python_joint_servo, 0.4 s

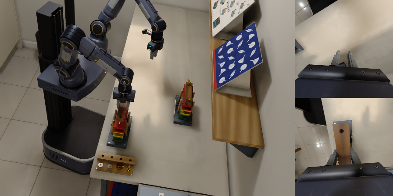R joints 3 20 2 107 -26 56 89, 428 -253 217, 0 0 -100, 97 26 0, 39. L joints 6 21 16 105 -29 62 10, 430 202 242, 0 0 -100, 26 96 0, 24. Torso joints 570. Base. Camera 822 -1353 1535, -16 67 -72, 92 36 13
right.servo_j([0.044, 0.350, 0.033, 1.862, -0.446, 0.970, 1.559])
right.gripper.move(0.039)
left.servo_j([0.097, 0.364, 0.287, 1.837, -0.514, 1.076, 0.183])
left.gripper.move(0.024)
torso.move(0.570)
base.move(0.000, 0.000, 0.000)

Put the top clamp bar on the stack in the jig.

right.servo_j([0.048, 0.352, 0.030, 1.873, -0.449, 0.950, 1.559])
right.gripper.move(0.024)
